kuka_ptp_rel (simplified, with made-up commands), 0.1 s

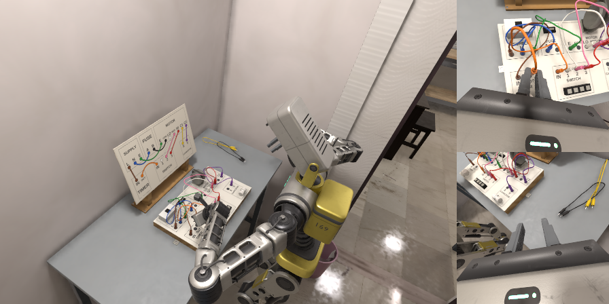R joints 116 123 -114 117 118 -68 -61, 307 -402 1018, 49 57 -66, 76 -65 0, 36. L joints 77 70 -94 140 42 -62 62, 395 187 973, 57 -20 -80, -34 -94 0, 10. Torso joints 453. Base. Camera 13 828 1960, 31 -71 -63, -86 -49 12

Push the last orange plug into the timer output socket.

R: PTP_REL {A1 0.00, A2 0.01, A3 0.06, A4 0.01, A5 0.02, A6 -0.04, A7 0.03}
L: PTP_REL {A1 -0.51, A2 -0.42, A3 -2.60, A4 -0.91, A5 -3.31, A6 1.61, A7 1.51}
L: GRIP(0.5)
